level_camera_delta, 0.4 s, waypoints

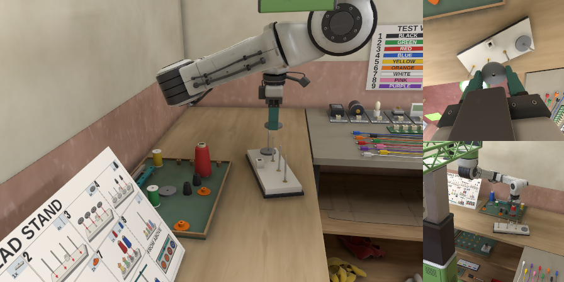R 176 365 1025, 0 100 0, 17 0 98, 53. Base. Camera 548, -2 38 93, 100 4 0

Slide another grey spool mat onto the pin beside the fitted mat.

R509535540500500500490 B500500500
